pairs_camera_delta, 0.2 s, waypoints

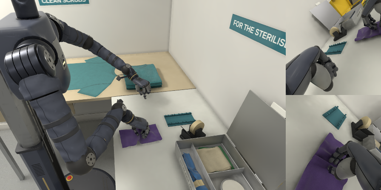R -15 209 1026, 0 83 56, 97 -14 21, 8, tips 15 36 123, 21 57 124, 4 60 124, -12 56 122, -28 58 109. L 15 14 1217, 30 90 31, -70 -1 71, 0, tips 21 -44 80, 18 -47 124, 6 -44 74, -10 -40 66, -22 -39 60. Base. Camera 1611, -1 -83 -56

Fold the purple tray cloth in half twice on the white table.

R: position x=+3 y=+2 z=+2 rotation rx=-0.2 ry=+0.0 rz=+0.1 grip=-8 thumb thumb_x=+0 thumb_y=+4 thumb_z=-1 index index_x=+0 index_y=-2 index_z=-1 middle middle_x=+0 middle_y=-2 middle_z=+0 ring ring_x=+0 ring_y=-2 ring_z=+0 little little_x=+0 little_y=-1 little_z=+0 | L: position x=+1 y=+0 z=+0 thumb thumb_x=+0 thumb_y=+0 thumb_z=+0 index index_x=-1 index_y=+0 index_z=+0 middle middle_x=+0 middle_y=+0 middle_z=+0 ring ring_x=+0 ring_y=+0 ring_z=+0 little little_x=+0 little_y=+0 little_z=+0 | base forward=+0 left=+0 turn_left=+0.0
